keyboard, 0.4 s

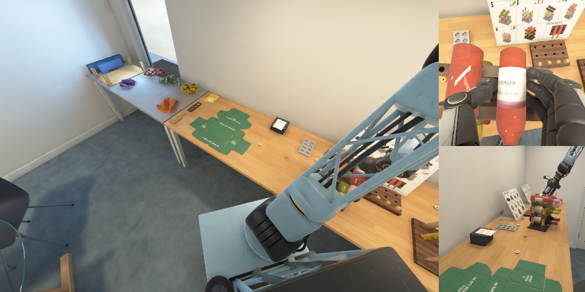R 732 670 365, 37 87 34, 68 0 -73, 57, tips 0 -41 175, 30 39 178, 0 40 179, -30 35 178. Base. Camera 923, 0 78 62, 100 0 0

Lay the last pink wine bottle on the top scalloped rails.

> a7 r56 w10 k1 l1 z9 thumb 0 -3 1 index 0 1 0 ring 0 6 0
